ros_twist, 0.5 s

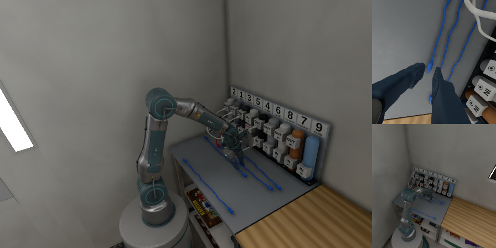R 523 -31 85, 30 0 -95, 95 -2 30, 21. Base. Camera -55 -765 867, 33 82 -48, 89 -43 -13

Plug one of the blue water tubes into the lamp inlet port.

twist: {linear: {x: -0.005, y: -0.001, z: -0.020}, angular: {x: 0.00, y: 0.00, z: 0.00}}
gripper: {position: 0.021}
cmd_vel: {linear: {x: 0.000, y: 0.000}, angular: {z: 0.000}}
